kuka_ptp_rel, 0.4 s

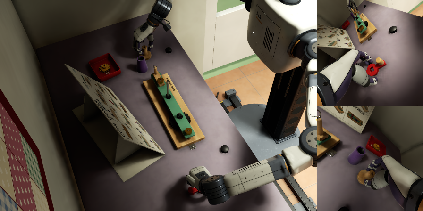R joints 108 77 -124 119 53 -49 59, 507 -349 43, 0 0 -100, 100 -1 0, 27, tips 15 25 125, 23 66 126, 6 68 125, -10 40 66, -22 39 59. L joints 82 56 -96 65 129 -75 -91, 570 365 20, 0 0 -100, 0 100 0, 51, tips 15 -13 124, 24 -78 125, 6 -80 125, -10 -40 66, -21 -39 60. Torso joints 614. Base. Camera 866 853 1252, -19 -57 -80, -92 39 -6

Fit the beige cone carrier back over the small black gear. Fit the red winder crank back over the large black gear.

R: PTP_REL {A1 -1.68, A2 -0.66, A3 -0.50, A4 -0.67, A5 -2.12, A6 1.41, A7 1.71}
R: GRIP(2.6)
R: SET_thumb({thumb_x 0.1, thumb_y 3.8, thumb_z -0.4})
R: SET_index({index_x 0.1, index_y -6.6, index_z 0.1})
R: SET_middle({middle_x 0.0, middle_y -4.8, middle_z 0.0})
L: PTP_REL {A1 0.28, A2 -0.08, A3 -0.59, A4 -0.05, A5 0.34, A6 0.21, A7 -0.15}
L: GRIP(38.3)
L: SET_thumb({thumb_x 0.1, thumb_y -4.7, thumb_z 0.0})
L: SET_index({index_x 0.0, index_y 5.8, index_z 0.0})
L: SET_middle({middle_x 0.0, middle_y 5.3, middle_z 0.0})
SET_torso({t1 -1.0})
